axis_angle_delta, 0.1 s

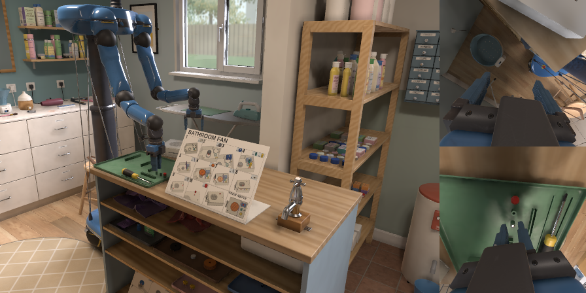R 500 -511 43, 0 0 -100, -12 -99 0, 23. L 500 54 104, 0 -1 -100, -99 -17 0, 94. Base. Camera 1185 -1917 639, -24 92 -30, 97 26 2

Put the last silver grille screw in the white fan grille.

right position: 0.0 0.0 -0.8; rotation: -0.62 -0.78 0.05 0.2
left position: 0.0 0.0 0.0
base: 0.0 0.0 0.0
